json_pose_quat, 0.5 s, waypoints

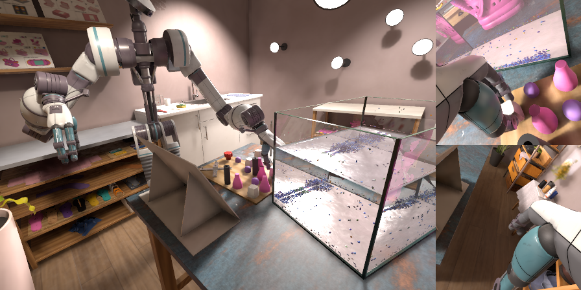R 448 -362 251, 0 0 -100, 100 0 0, 119, tips 21 -14 152, 30 130 154, 6 130 155. L 660 373 54, 0 0 -100, -91 -42 0, 25, tips 22 -35 153, 30 -81 155, 6 -81 154. Camera 1262 -199 470, -84 42 -34, 47 88 -7
{"right": {"position": [0.448, -0.362, 0.251], "rotation": [0.000, -0.707, -0.707, 0.000], "gripper": 0.119, "thumb": [0.021, -0.014, 0.152], "index": [0.030, 0.130, 0.154], "middle": [0.006, 0.130, 0.155]}, "left": {"position": [0.660, 0.373, 0.054], "rotation": [0.001, -0.843, 0.537, -0.002], "gripper": 0.025, "thumb": [0.022, -0.035, 0.153], "index": [0.030, -0.081, 0.155], "middle": [0.006, -0.081, 0.154]}}

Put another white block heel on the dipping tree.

{"right": {"position": [0.447, -0.362, 0.251]}, "left": {"position": [0.593, 0.436, 0.095], "rotation": [0.001, -0.891, 0.454, 0.000], "gripper": 0.011, "thumb": [0.024, -0.060, 0.145], "index": [0.030, -0.063, 0.149], "middle": [0.007, -0.071, 0.151]}}
